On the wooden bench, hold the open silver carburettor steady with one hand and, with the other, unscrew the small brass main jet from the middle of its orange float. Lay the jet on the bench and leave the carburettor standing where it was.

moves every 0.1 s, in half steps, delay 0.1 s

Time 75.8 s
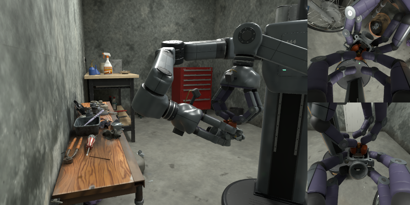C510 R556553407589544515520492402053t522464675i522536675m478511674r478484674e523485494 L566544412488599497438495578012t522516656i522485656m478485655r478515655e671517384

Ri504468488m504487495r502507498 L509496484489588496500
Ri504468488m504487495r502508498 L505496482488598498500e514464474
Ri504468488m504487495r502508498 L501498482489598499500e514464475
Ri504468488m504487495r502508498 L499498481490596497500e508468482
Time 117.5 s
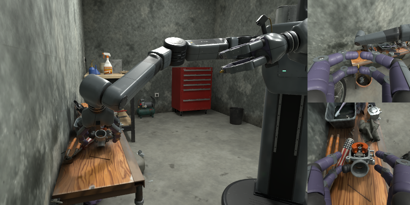C510 R447569448485579559597501524093t522444676i522556676m478556676r478444676e524484487 L550499403405531503503500600000t522508653i522493652m478489656r478510656e706527378

R503486495 Lt500494496i500511494m500518488r500482488
R503482490 Lt500498499i500505497m500513492r500487492
R504476484 Lt500502501i500499501m500507496r500492496
R506470481 Lt500505502i500495502m500503498r500497498
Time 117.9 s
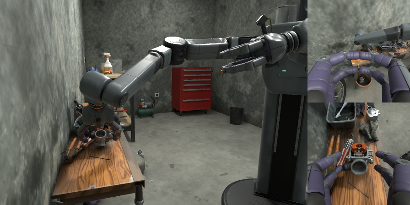C510 R447566446485579559597501523094t522444676i522556676m478556676r478444676e524483487 L550499403405531502503500600000t522508653i522494652m478489656r478510656e706527378

R506464476 Lt500504502i500495502
R507460474496504500500 Lt500501500i500499500m500506496r500494496
R511462476486508497500 Lt500493496i500509495m500514492r500486491
R517456482475516491500e495472525 Lt500487492i500518489m500521486r500479485
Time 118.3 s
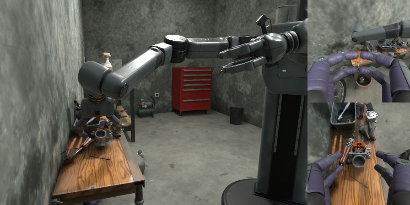C510 R449558441487581557598501522094t522444676i522556676m478556676r478444676e524480486 L550499403405531502503500600002t522511654i522490654m478489656r478510656e706527378

R524442481467526486500 Lt500488493i500517490m500522485r500478485
R532432483461532483500 Lt500493496i500510494m500518488r500482488
R536428488461536479500 Lt500498499i500505497m500513492r500487492
R540426494465540476500 Lt500502501i500499501m500507496r500492496
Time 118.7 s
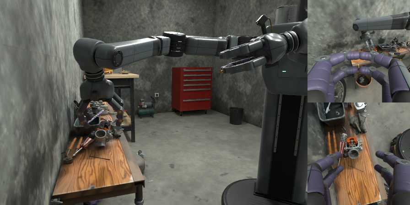C510 R454548436502592539600496505094t522444676i522556676m478556676r478444676e523475493 L550499403405531503503500600000t522507652i522494652m478489656r478510656e706527378

R541428500471542475500 Lt500505502i500495502m500503498r500496498
R543430505474542472500 Lt500504502i500495502
R544432511476544469500e501486556 Lt500501501i500499501m500506497r500494497
R544432515479544468500 Lt500493497i500509495m500514492r500486492
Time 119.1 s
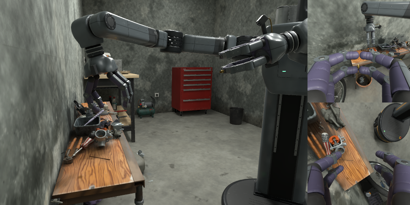C510 R465530435530595508593473475094t522444676i522556676m478556676r478444676e522471509 L550499403405531503503500600003t522512654i522490654m478489656r478510656e706527378

R545432518484544466500 Lt500487492i500518489m500521486r500479485
R543436521485544464500 Lt500488492i500517489m500522485r500478484
R542438523488544464500 Lt500493496i500511494m500518488r500482488
R540438527491544463500 Lt500498499i500505497m500513492r500487492
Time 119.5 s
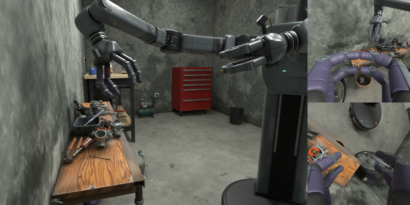C510 R475517438548586486574451454094t522444676i522556676m478556676r478444676e523471520 L550499403405531503503500600000t522507652i522494652m478489656r478510656e706527378

R539440528492542461500 Lt500502501i500499501m500507496r500493496
R535444531492542461500 Lt500505502i500495502m500503498r500497498
R533446532494542460500
R530448533497542460500 Lt500501500i500499500m500506497r500494496
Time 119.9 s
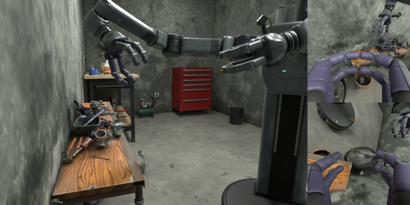C510 R484503443561570462540432439094t522444676i522556676m478556676r478444676e526475535 L550499403405531503503500600000t522510654i522492653m478489656r478510656e706527378

R526448532497540460500 Lt500493496i500509495m500514492r500486491
R521454532498538462500 Lt500487492i500518489m500521486r500479485
R515464531498532467500 Lt500488493i500517490m500522485r500478485
R510472524499524472500 Lt500493496i500510494m500518488r500482488
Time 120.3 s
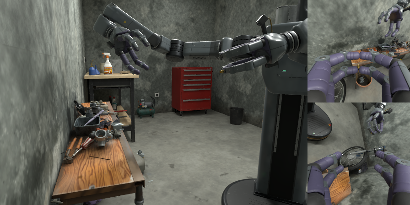C510 R489491449563551441499425434094t522444676i522556676m478556676r478444676e533480551 L550499403405531503503500600000t522508652i522494652m478489656r478510656e706527378

R505480516500518479500e517520523 Lt500498499i500505497m500513492r500487492
R504488509499512486500 Lt500502501i500499501m500507496r500492496
Lt500505502i500495502m500503498r500497498
Li500495502
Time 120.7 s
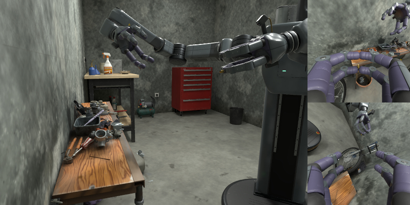C510 R491486453561540431476426437094t522444676i522556676m478556676r478444676e537485558 L550498403405531503503500600000t522509653i522493653m478489656r478510656e706527378

R500500500 Lt500501500i500499500m500506496r500494496
Lt500493497i500509495m500514492r500486492
R500502500 Lt500487493i500517489m500521486r500479486
R500508500e498506499 L500506500t500488493i500517490m500522485r500478485e501506498
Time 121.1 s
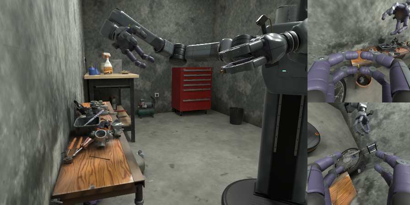C510 R491486453561539431476426437094t522444676i522556676m478556676r478444676e537485558 L550499403405531502503500600000t522510653i522492653m478489656r478510656e706527378

R500516500e498516499 L500518500t500493496i500510494m500518488r500482488e501516498
R500524500e500528500 L500528500t500498499i500505497m500513492r500487492e501526498
R500534500e500536500 L500532500t500502501i500499501m500507496r500493496e500534500
R500542500e500538500 L500540500t500505502i500495502m500503498r500497498e502540501
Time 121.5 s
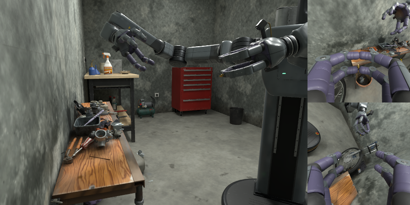C510 R491491453561540431476426437094t522444676i522556676m478556676r478444676e537490558 L550503403405531502503500600000t523508653i522493652m478489656r478510656e706533378

R500548500e502538501 L500548500i500495502e505546503
R500548500e502540501 L501548498t500501500i500499500m500506496r500494496e504544502
R501542498e500540500 L501542498t499493496i500509495m500514492r500486491e502542501
R501538498e500540500 L502538501t499487492i500518489m500521486r500479485e500540500
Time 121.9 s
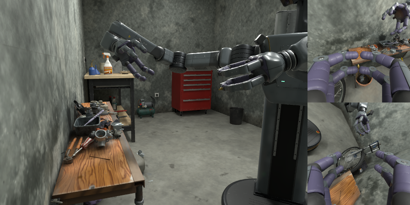C510 R491500453561539431476426437094t522444676i522556676m478556676r478444676e537497558 L550513403405531503503500600003t523512654i522489654m478489656r478510656e707540378

R502538501e500540500 L502538501t500488493i500517489m500522485r500478485e500540500
R502538501e500540500 L500540500t500493496i500510494m500518488r500482488e500540500
R500538500e500540500 L500538500t500498499i500505497m500513492r500487492e498538499
R500540500e500540500 L500538500t500502501i500499501m500507496r500492496e500540500
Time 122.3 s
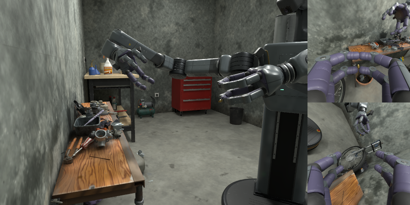C510 R491509453561539431476426437094t522444676i522556676m478556676r478444676e537506558 L550522403405531502503500600000t522507652i522494652m478489656r478510656e707549378

R500538500e500538500 L500538500t500505502i500495502m500503498r500496498e500540500
R500536500e500538500 L500536500t500504502i500495502e500538500
R500536500e500538500 L500536500e500536500
R500536500e500536500 L500536500t500497499i500503499m500508496r500492496e500536500
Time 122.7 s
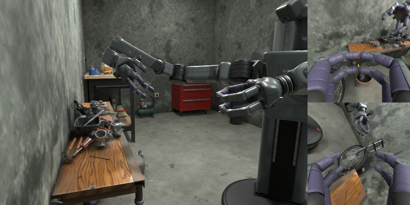C510 R491518453561539431476426437094t522444676i522556676m478556676r478444676e537514558 L550530403405531503503500600002t522511654i522490653m478489656r478510656e707558378

R502536501e500536500 L502536501t500491495i500513493m500515490r500485490e500536500
R503534499e500536500 L502534501t500486492i500519488m500522485r500478485e501536498
R500536500e500538500 L501538498i500516490e500538500
R500536500e498538499 L500538500t500493496i500511493m500519488r500481487e500538500
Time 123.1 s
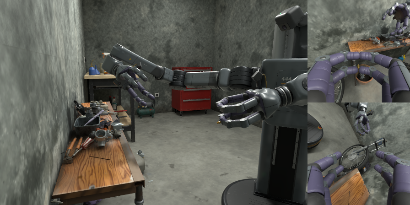C510 R491526453561539431476426437094t522444676i522556676m478556676r478444676e537523558 L550538403405531502503500600000t522508653i522494652m478489656r478510656e707566378

R500538500e500538500 L500536500t500498498i500506496m500514491r500486491e500538500
R500538500e500538500 L500536500t500502501i500501500m500509496r500491495e500538500
R500536500e500538500 L500536500t500505502i500495502m500503498r500497498e500538500
R501536498e500538500 L500538500e500538500
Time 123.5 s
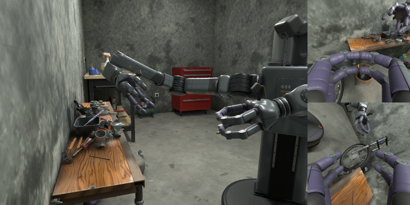C510 R491535453561539431476426437094t522444676i522556676m478556676r478444676e537533558 L550548403405531502503500600000t522509653i522493652m478489656r478510656e707576378

R501538498e500538500 L502538501i500496502e501538498
R500538500e500540500 L502540501t500495498i500506497m500511494r500489494e501540498
R500536500e500542500 L500538500t500489494i500515491m500518488r500482488e498540499
R502532501e498540499 L500532500t500487492i500519488m500522485r500478485e496536498
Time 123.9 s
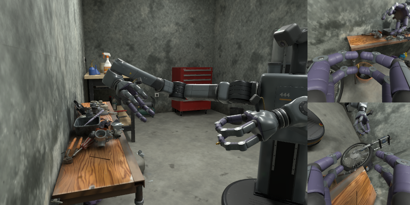C510 R491544453561539431476426437094t522444676i522556676m478556676r478444676e537542558 L550557403405531502503500600000t522509653i522492653m478489656r478510656e707585378

R502524501e498534499 L500522500t500491495i500513492m500521487r500480486e497528496
R500514500e498520499 L500512500t500496497i500508495m500516490r500485490e496516498
Lt501500500i500502499m500510494r500490494
Lt500504502i500496502m500505498r500495498
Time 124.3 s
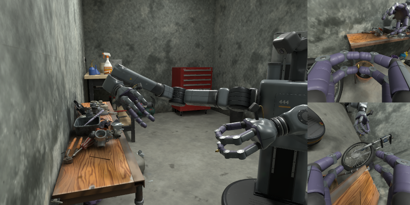C510 R491548453561539431476426437094t522444676i522556676m478556676r478444676e537547558 L550561403405531503503500600000t522507652i522494652m478489656r478510656e706589378

Lt500505502i500495502m500503498r500497498
hold
Lt500498499i500502499m500508495r500492495
L498502499t500491495i500512493m500515490r500485490
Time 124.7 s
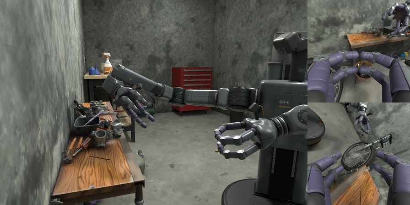C510 R491548453561539431476426437094t522444676i522556676m478556676r478444676e537547558 L550561403405531502503500600004t522512655i522489654m478489656r478510656e706589378

L489504499t500486492i500519488m500522485r500478485
L476506498i500516490
L461508497t500494497i500509495m500517489r500483489
L447508496t500499499i500504498m500512493r500488493
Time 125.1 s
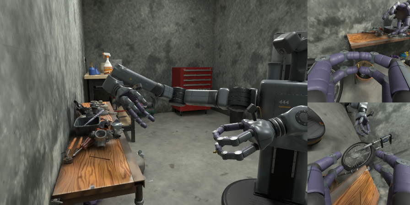C510 R491548453561540431476426437094t522444676i522556676m478556676r478444676e537547558 L546562403405531503503500600000t522507652i522494652m478489656r478510656e702589378

L433510493t500503501i500498501m500506496r500494496
L424512492t500505502i500495502m500503498r500497498e438490509
L420512492i500495502e435486510
L421508491t500499500i500501500m500508496r500492496e435486514
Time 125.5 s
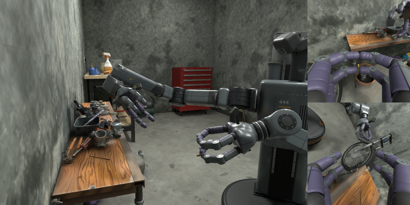C510 R491548453561540431476426437094t522444676i522556676m478556676r478444676e537547558 L533564401405531503503500600000t522510654i522492653m478489656r478510656e692588380

L421510491t501491495i500512493m500515490r500485490e436486517
L420510492t501486492i500519488m500522485r500478485e437484520
L420510492t500489493i500516490e436482522
L421510491t500494497i500509495m500517490r500483489e436480524
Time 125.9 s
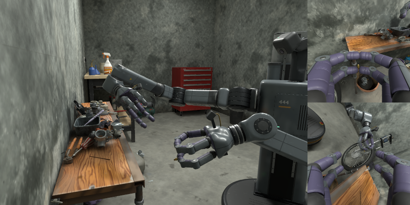C510 R491548453561540431476426437094t522444676i522556676m478556676r478444676e537547558 L512566399405531503503500600000t523507652i522494652m478489656r478510656e673583384

L421514491t500499499i500504498m500512493r500488493e437478527
L423514494t500503502i500498501m500506497r500494497e440476531
L430516494t500505502i500495502m500503498r500497498e444478531
L437518495e450480532
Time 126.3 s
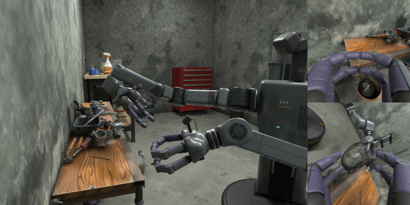C510 R491548453561540431476426437094t522444676i522556676m478556676r478444676e537547558 L495569398405531503503500600000t522509654i522493653m478489656r478510657e660577391

L447518493t500499499i500501499m500508495r500492495e457482529
L456518496t500491495i500512493m500515490r500485490e467486527
L465520497t500486492i500519488m500522485r500478485e473490524
L473520499i500516490
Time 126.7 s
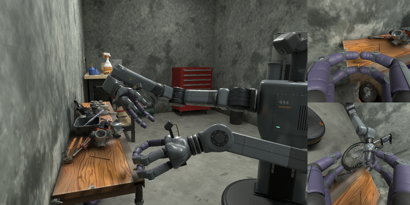C510 R491548453561540431476426437094t522444676i522556676m478556676r478444676e537547558 L484573397405531503503500600000t522509653i522492652m478489656r478510656e653574395

L482516499t500494497i500510495m500517489r500483489
L489512499t500499499i500504498m500512493r500488493
Lt500503501i500498501m500506497r500494496
Lt500505502i500495502m500503498r500497498
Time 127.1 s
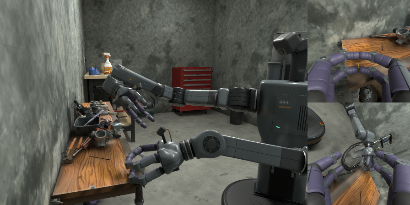C510 R491548453561540431476426437094t522444676i522556676m478556676r478444676e537547558 L480577397405531503503500600000t522507653i522493652m478489656r478510656e649573399

hold
Lt500499500i500502500m500508496r500492496
Lt500492495i500512493m500515490r500485490
Lt500486492i500519488m500522485r500478485
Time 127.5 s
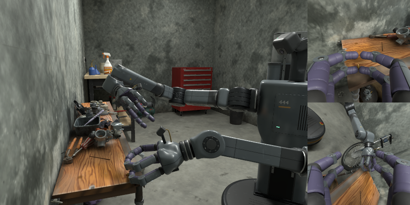C510 R491548453561539431476426437094t522444676i522556676m478556676r478444676e537547558 L480577397405531503503500600003t522512654i522490654m478489656r478510656e649573399

L500502500t500489493
Lt500492495i500512492m500520487r500480486
Lt500500499i500503497m500511492r500490492
Lt500510502i500490502m500499498r500502498
Lt500514504i500485504m500493500r500508500
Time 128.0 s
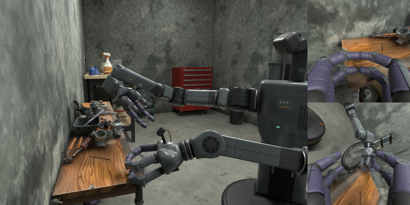C510 R491548453561539431476426437094t522444676i522556676m478556676r478444676e537547558 L480577397405531503503500600000t522508652i522494652m478489656r478510656e649573399

Lm500492500r500509500
L501502498t500505502i500492503m500491502r500509502
Li500498501m500494501r500507501
Lt500499500m500495501
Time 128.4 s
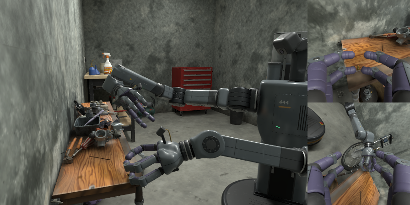C510 R491548453561539431476426437094t522444676i522556676m478556676r478444676e537547558 L480577397405531503503500600022t522521656i522480656m478483655r478517655e649573399

L503496499t500499500i500501500m500497501
L507484499t500498500
L517468498i500501500m500500501r500500501
L530452500i500501500m500503500r500497500
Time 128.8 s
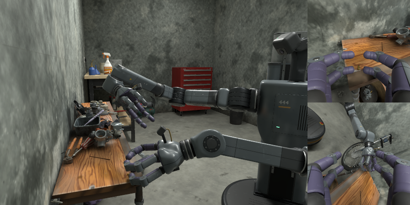C510 R491548453561539431476426437094t522444676i522556676m478556676r478444676e537547558 L480576396405531502503500600020t523520656i522480656m478479656r478521656e650573398

L546446500t500509500i500492500m500493500r500506500e533498466
L563440498t500516501i500485501m500486501r500514501e546498454
L570440497e550502455
L567448498t500508501i500491501e546502462
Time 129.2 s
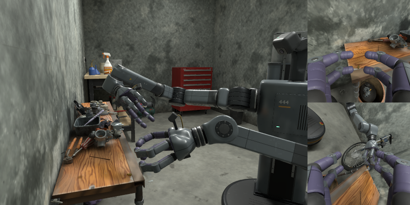C510 R491548453561539431476426437094t522444676i522556676m478556676r478444676e537547558 L490564396405531502502500600032t522526657i522475656m478475657r478525656e657573391

L557458500i500496501
L547464498
L537472500
L525478500
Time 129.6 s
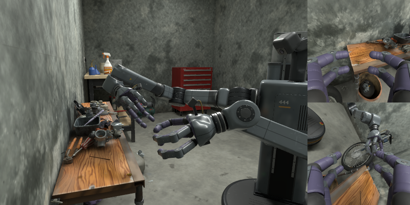C510 R491548453561539431476426437094t522444676i522556676m478556676r478444676e537547558 L503554396405531502502501600049t523535658i522466657m478466657r478534657e666574384

L516486500
hold
hold
L500500500
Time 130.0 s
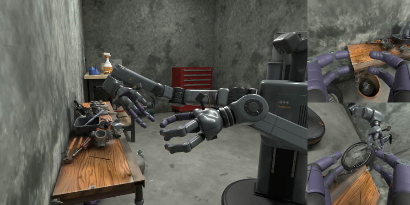C510 R491548453561539431476426437094t522444676i522556676m478556676r478444676e537547558 L507551396405531502503500600050t523534658i522466658m478466657r478534657e668574383

hold
hold
hold
hold
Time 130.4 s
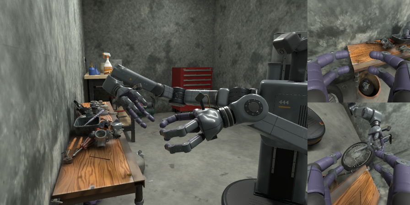C510 R491548453561539431476426437094t522444676i522556676m478556676r478444676e537547558 L507551396405531502503500600050t523534658i522466658m478466657r478534657e668574383

hold
hold
hold
hold
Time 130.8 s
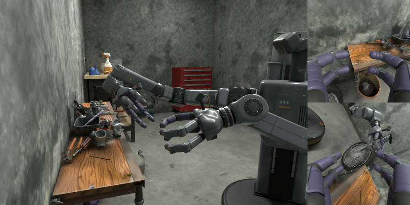C510 R491548453561539431476426437094t522444676i522556676m478556676r478444676e537547558 L507551396405531502503500600050t523534658i522466658m478466657r478534657e668574383

done
